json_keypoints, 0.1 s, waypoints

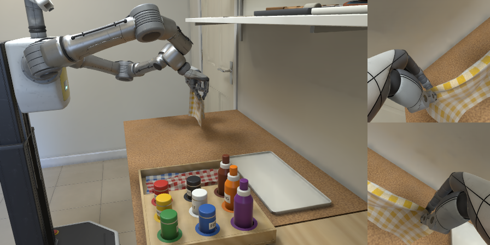R 719 -58 210, 8 -1 -100, 99 -13 9, 0, tips 18 44 133, 18 59 135, 7 48 68, -11 46 60. L 742 127 207, 9 0 -100, -99 13 -9, 0, tips 18 -44 133, 18 -59 134, 7 -49 68, -11 -47 60. Base. Camera 298 -1429 568, 22 92 -32, 97 -25 -4
{"right": {"points": [708.5, -56.6, 329.3, 708.8, -56.6, 208.9, 728.5, -59.2, 210.6], "thumb": [17.5, 44.0, 133.4], "index": [17.8, 58.8, 134.5], "middle": [7.3, 48.1, 68.0], "ring": [-10.7, 46.4, 60.4]}, "left": {"points": [731.1, 127.0, 326.9, 732.1, 128.1, 206.4, 751.8, 125.5, 208.3], "thumb": [17.6, -44.1, 132.7], "index": [18.0, -58.7, 134.0], "middle": [7.4, -48.7, 67.6], "ring": [-10.8, -46.8, 60.3]}, "base": [0.0, 0.0, 0.000]}

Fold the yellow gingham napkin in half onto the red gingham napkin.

{"right": {"points": [700.8, -55.9, 335.4, 700.5, -56.5, 215.0, 720.3, -59.2, 216.6], "thumb": [20.5, 73.0, 119.4], "index": [23.2, 32.7, 120.9], "middle": [7.2, 47.7, 68.5], "ring": [-10.7, 45.2, 61.8]}, "left": {"points": [723.2, 127.5, 332.9, 723.8, 128.2, 212.5, 743.6, 125.5, 214.2], "thumb": [20.6, -71.1, 119.6], "index": [22.8, -32.7, 120.7], "middle": [7.3, -47.4, 68.8], "ring": [-10.8, -46.2, 60.4]}}
